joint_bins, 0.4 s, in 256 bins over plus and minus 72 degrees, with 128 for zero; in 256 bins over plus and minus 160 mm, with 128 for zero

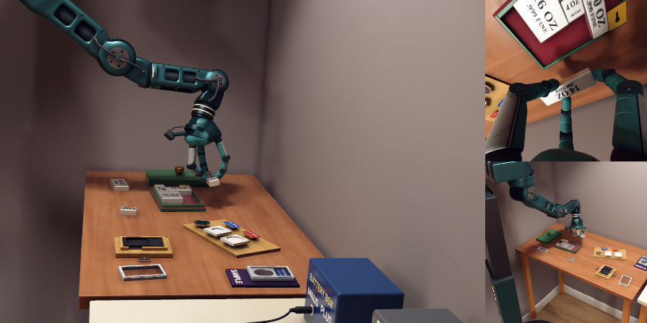R joints -32 45 40 -20 -107 -29, 542 240 948, 21 11 -97, 47 86 20, 48, tips 0 -22 151, 47 27 154, -18 10 151. Torso joints 826. Base. Camera 1061 -1528 1393, -23 95 -21, 96 25 7

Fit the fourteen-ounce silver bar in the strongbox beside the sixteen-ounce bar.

124 117 146 99 146 65 57 128 128 128 129 129 128 127 127 128 128 128 128 128
